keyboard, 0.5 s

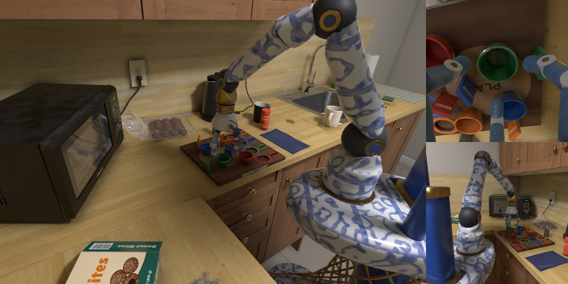R 55 462 764, 0 100 0, -99 0 12, 67, tips 0 -42 146, 36 21 147, -35 21 147. Base. Camera 543, 2 49 87, 100 -4 0

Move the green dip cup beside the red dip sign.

> f15 thumb 0 1 0 index -2 -1 0 middle 1 0 0
